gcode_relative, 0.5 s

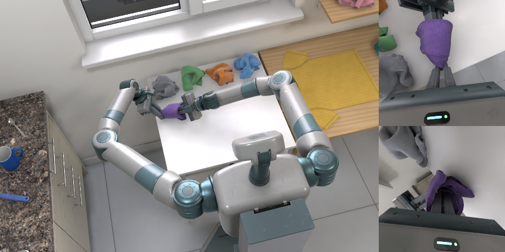R 675 245 814, 24 86 -45, -72 -15 -68, 4. L 682 272 801, -12 -44 -89, -96 28 0, 13. Base. Camera -485 254 2536, 52 -5 -85, -22 -97 -8

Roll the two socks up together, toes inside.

T2 G91 G1 X1.4 Y-0.5 Z-0.4 A0.2 B-0.2 C0.4 S7.1
